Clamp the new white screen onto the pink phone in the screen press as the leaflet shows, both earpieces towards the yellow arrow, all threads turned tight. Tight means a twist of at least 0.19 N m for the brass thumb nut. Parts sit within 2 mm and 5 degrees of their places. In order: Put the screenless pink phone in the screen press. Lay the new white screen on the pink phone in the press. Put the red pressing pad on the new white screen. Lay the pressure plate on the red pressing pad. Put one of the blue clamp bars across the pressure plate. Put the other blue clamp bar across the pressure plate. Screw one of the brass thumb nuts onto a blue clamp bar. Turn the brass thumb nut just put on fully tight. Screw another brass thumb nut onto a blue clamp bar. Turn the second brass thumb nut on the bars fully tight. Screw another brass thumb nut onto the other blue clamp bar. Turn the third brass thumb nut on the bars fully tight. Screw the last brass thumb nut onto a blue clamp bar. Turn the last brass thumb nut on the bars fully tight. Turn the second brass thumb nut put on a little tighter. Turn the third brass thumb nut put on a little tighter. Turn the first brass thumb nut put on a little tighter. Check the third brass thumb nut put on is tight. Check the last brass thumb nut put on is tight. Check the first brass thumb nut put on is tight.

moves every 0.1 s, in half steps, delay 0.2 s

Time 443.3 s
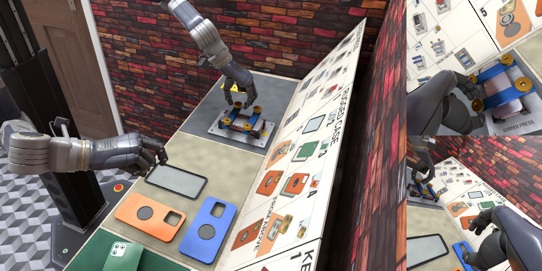C541 R466620367550585515581447525038t515520625i524573625m506573625r490540566l479539559e373622400 L522639452499600499402499521033t515477624i524429625m506429625r491460566l478460559e468582532

hold
Lt500498500i500501500m500502500
Lt500496500i500504500m500504500
hold
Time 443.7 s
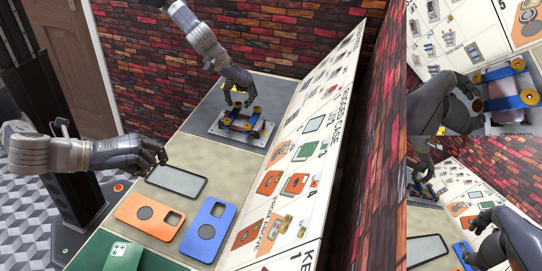C541 R466620367550585515581447525038t515520625i524573625m506573625r490540566l479539559e373622400 L522639452500600500400500509034t515478624i524429625m506428625r491460566l478460559e469585529

Lt500497500m500504500
Lt500497500i500503500m500504500
Lt500497500i500503500m500504500
Lt500497500i500503500m500504500
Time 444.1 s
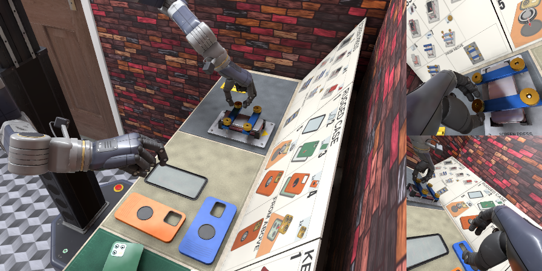C541 R466620366550585515581447525038t515520625i524573625m506573625r490540566l479539559e373622400 L522639452500600500400500509026t515474624i524433625m506433625r491460566l478460559e469585529

Lt500502500i500504500m500504500
Lm500504500
Li500499500m500502500
Lt501488498i499503499m500504498r500500499
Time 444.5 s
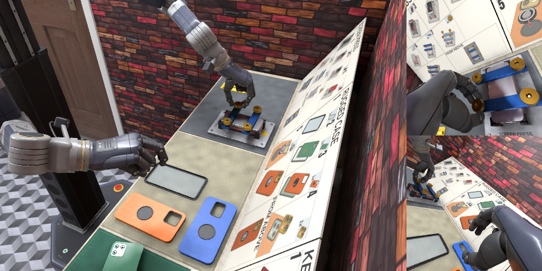C541 R466620367550585515581447525038t515520625i524573625m506573625r490540566l479539559e373622400 L522639452500600500400500509022t515473624i524436625m506437625r491460566l478460559e469585529

Lt502475493i498509497m499509496r500500497l501500498
L496498499500502500500t503471490i498513496m499512494
L498498499500534500500t502477492i499511497m499510495r500500497l501500497
L498500499500576500500t502477492i498512496m500512495r500500497e495438545
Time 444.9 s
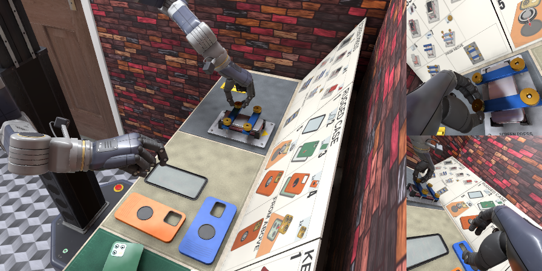C541 R466620367550585515581447525038t515520625i524573625m506573625r490540566l479539559e373622400 L522639452500600500400500509018t515471624i523437625m506438625r491460564l479460558e469585529

L498498499500586500500t502476491i498512496m500512495l500500498
L497498498499576502500t499473490i498515495m500512495r499500497l500500498
L493498495497570500500t496469487i498518493m500513494r499500497l500500498
L493498495498548499500t493469487i498519493l500499498e519442501
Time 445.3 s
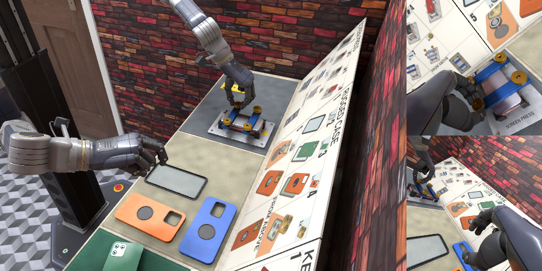C541 R466620367550585515581447525038t515520625i524573625m506573625r490540566l479539559e373623400 L522639452499600501417499556016t522469624i523436625m506441624r491460561l479460555e469570537

L495496494498520499500t491469487m500511495r500499497l500499498e512472496
Lm500509495l500499498
Lt493469486l500499498
Lt498473489i496518494m500508496r500499499
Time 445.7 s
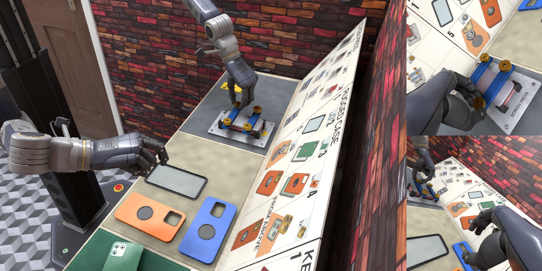C541 R466620367550585515581447525038t515520625i524573625m506573625r490540566l479539559e373623400 L523639453500600500435500576014t520469624i525436625m505444623r490460558l478459553e472562538

Lt497487496i498508498m500504498
Lt501500500i500499500m499500500r500500501l500501501
Lt500502500i501499500m500498500
Lt500503500i501497500m500497500
Lt500503500i500496500m501495500
Lt498508500i499492500m501488501r500500502l501500502
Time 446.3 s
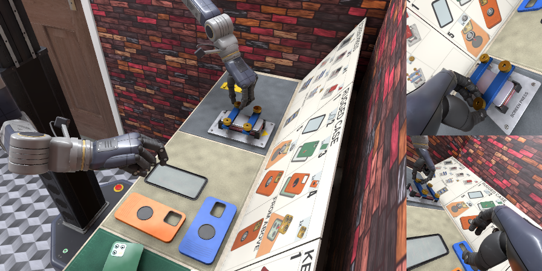C541 R466620367550585515581447525038t515520625i524573625m506573625r490540566l479539559e373623400 L523639453500600500435500576018t520472624i525434626m505442624r490459558l478459552e472561538

Lt496507500i499495500m501486501r500502503l501502503
Lt496505500m501488501r500501506l501501505
Li499500500m501496500r500500504
Lt498500500r500500503l500500503
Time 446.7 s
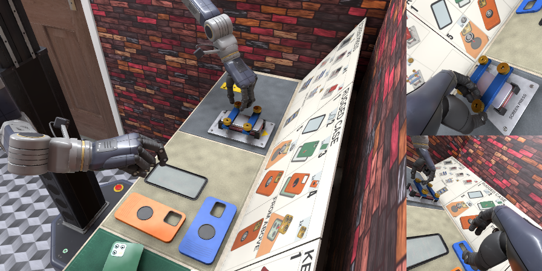C541 R466620366550585515581447525038t515520625i524573625m506573625r490540566l479539559e373623400 L522639452500600500436500576036t518479624i525427626m506429625r490461560l479461555e472562538

Lm500502500r500500502l500500502
Lr500500502l500500502
hold
Lr500499501
L497498500t500501500i500498500m500498500
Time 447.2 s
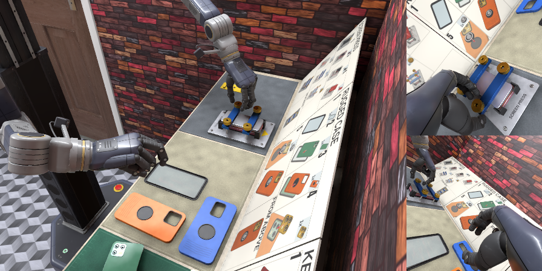C541 R466620367550585515581447525038t515520625i524573625m506573625r490540566l479539559e373623400 L522639452500600500435500576037t515479624i524427626m506428625r490460565l479461559e472562538

L496478502500500497500t500504500i500496500m500495500
L495450504497502493500
L485428514487504481500
L469418530474506464500e403496569
L467430530474506467500e407490560
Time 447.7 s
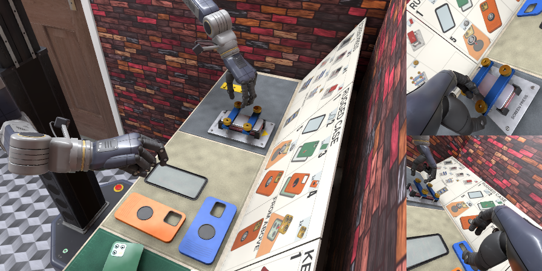C541 R466620366550585515581447525038t515520625i524573625m506573625r490540566l479539559e373622400 L522632452504600498436504577044t515482624i524424626m506423625r490460566l479461560e467559543

L474456523481506485500
L485472514486506495500
L488478514488504499500e489440509
Re499498502 L485476514488504499500e481454509
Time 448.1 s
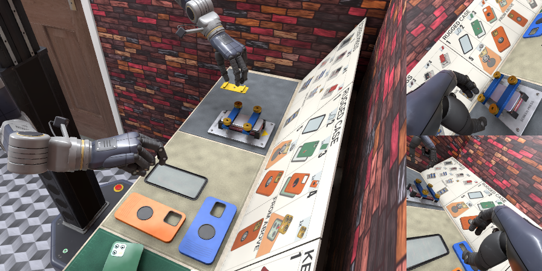C541 R466620367551585515581447525038t515520625i524573625m506573625r490540566l479539559e373623400 L517619458521596481443528577045t515483624i524423626m506423625r490460566l479461560e453552551

L486474517488504499500e462502515
L485472519490504498500e436560521
L480462518488504496500e423576519
L479458520487504494500e423564512
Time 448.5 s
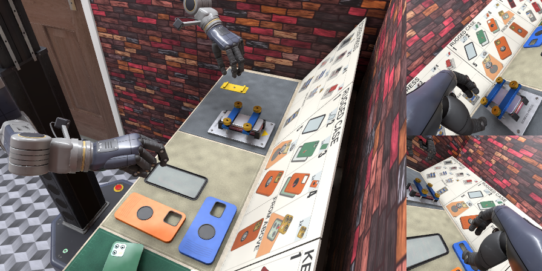C541 R466620366550585515581447525038t515520625i524573625m506573625r490540566l479539559e373623400 L515614461521594472445535576045t515483624i524423626m506423625r490460566l479461560e444552555

L486474512e455534505
L493490503
L497498498500500500500
hold
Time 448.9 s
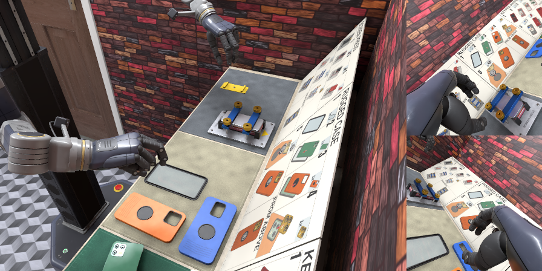C541 R466620367550585515581447525038t515520625i524573625m506573625r490540566l479539559e373622399 L511607464524591465448542574045t515483624i524423626m506423625r490460566l479461560e434560556

hold
hold
hold
hold
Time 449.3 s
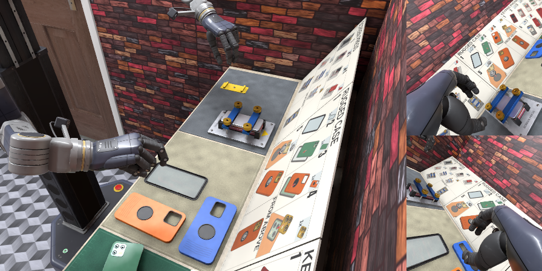C541 R466620367550585515581447525038t515520625i524573625m506573625r490540566l479539559e373622400 L511607464524591465448542574045t515483624i524423626m506423625r490460566l479461560e433560556

hold
hold
hold
hold
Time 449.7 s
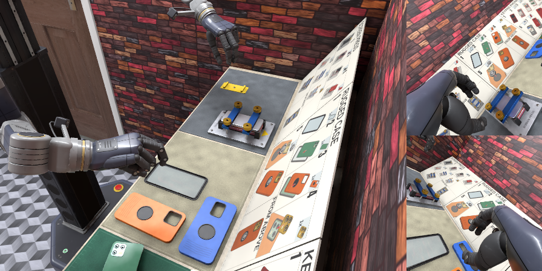C541 R466620367550585515581447525038t515520625i524573625m506573625r490540566l479539559e373622400 L511607464524591465448542574045t515483624i524423626m506423625r490460566l479461560e433560556

hold
hold
hold
hold
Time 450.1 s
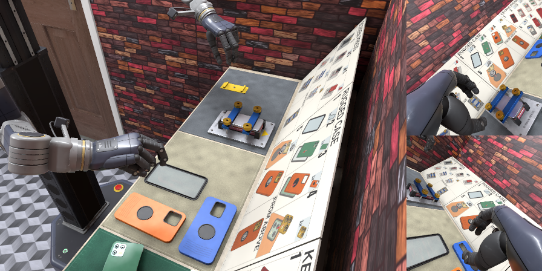C541 R466620367550585515581447525038t515520625i524573625m506573625r490540566l479539559e373622400 L511607464524591465448542574045t515483624i524423626m506423625r490460566l479461560e433560556

done
